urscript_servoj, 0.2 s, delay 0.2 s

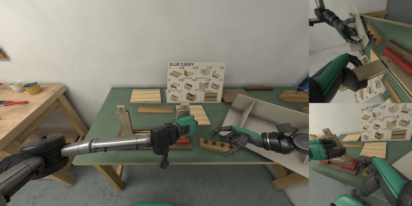R joints -37 50 30 122 99 -58 11, 333 -272 133, -15 74 -66, 99 9 -13, 78, tips 15 0 124, 23 94 125, 6 93 125, -10 41 66, -22 39 60. L joints 53 24 -81 119 3 -57 -13, 420 -125 165, 86 -3 -51, 5 100 2, 45, tips 15 -17 125, 23 -78 125, 7 -77 125, -11 -43 56, -22 -42 51. Torso joints 343. Base. Head 0 39. Camera 103 0 558, 75 0 -66, 0 -100 0
servoj([-0.6471, 0.8767, 0.5228, 2.1293, 1.7211, -1.0172, 0.2001]) # right
rq_move(48) # right
set_thumb([0.015, 0.000, 0.124]) # right
set_index([0.023, 0.094, 0.125]) # right
set_middle([0.006, 0.093, 0.125]) # right
set_ring([-0.010, 0.041, 0.066]) # right
set_little([-0.022, 0.039, 0.060]) # right
servoj([0.9183, 0.4119, -1.4168, 2.0813, 0.0463, -0.9865, -0.2228]) # left
rq_move(135) # left
set_thumb([0.015, -0.017, 0.125]) # left
set_index([0.023, -0.078, 0.125]) # left
set_middle([0.007, -0.077, 0.125]) # left
set_ring([-0.011, -0.043, 0.056]) # left
set_little([-0.022, -0.042, 0.051]) # left
set_torso([0.343])
set_base([0.000, 0.000, 0.0000])
set_head([0.0020, 0.6801])

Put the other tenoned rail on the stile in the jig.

servoj([-0.6459, 0.8776, 0.5214, 2.1281, 1.7213, -1.0169, 0.2002]) # right
rq_move(47) # right
set_index([0.023, 0.095, 0.125]) # right
set_ring([-0.010, 0.041, 0.067]) # right
set_little([-0.021, 0.039, 0.059]) # right
servoj([0.9038, 0.3891, -1.4349, 2.0531, 0.0109, -0.9979, -0.2228]) # left
rq_move(175) # left
set_thumb([0.016, -0.028, 0.123]) # left
set_index([0.023, -0.073, 0.125]) # left
set_middle([0.006, -0.071, 0.124]) # left
set_ring([-0.011, -0.044, 0.055]) # left
set_base([0.000, 0.000, -0.0003])
set_head([0.0031, 0.6799])
